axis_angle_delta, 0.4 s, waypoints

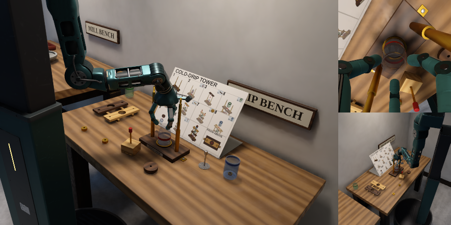R 337 -236 126, 0 0 -100, -99 14 0, 50, tips 0 -33 152, 28 16 152, -29 16 152. Base. Camera -545 -719 687, 79 42 -45, 49 -87 6

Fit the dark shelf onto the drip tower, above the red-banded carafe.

position: -0.8 2.0 7.1; rotation: -0.02 -0.02 1.00 8.3; gripper: 9.9; thumb: 0.0 -2.4 0.0; index: 2.2 1.3 0.0; middle: -2.1 1.2 0.0
base: 0.0 0.0 0.0
